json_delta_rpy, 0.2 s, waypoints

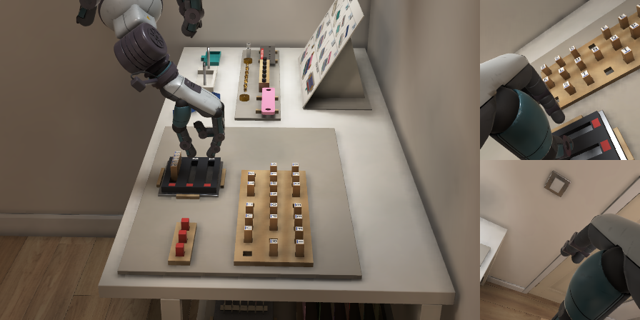R 669 -182 522, 0 0 -100, 100 0 0, 119, tips 21 -14 152, 30 130 154, 6 130 155. L 613 296 97, 0 2 -100, -97 -23 0, 9, tips 21 -37 153, 24 -79 155, 9 -54 93. Camera 984 -1036 768, -19 87 -45, 98 21 -1

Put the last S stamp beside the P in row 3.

{"right": {"position": {"x": 0.5, "y": 0.1, "z": 0.2}, "index": {"index_x": 0.0, "index_y": -0.1, "index_z": 0.0}, "middle": {"middle_x": 0.0, "middle_y": -0.1, "middle_z": 0.0}}, "left": {"position": {"x": 52.8, "y": 1.4, "z": -1.6}, "rotation": {"roll": -0.2, "pitch": -0.3, "yaw": -1.0}, "thumb": {"thumb_x": 0.2, "thumb_y": -0.3, "thumb_z": 0.1}, "index": {"index_x": 0.0, "index_y": 0.1, "index_z": 0.0}, "middle": {"middle_x": 0.0, "middle_y": 0.4, "middle_z": -0.2}}}
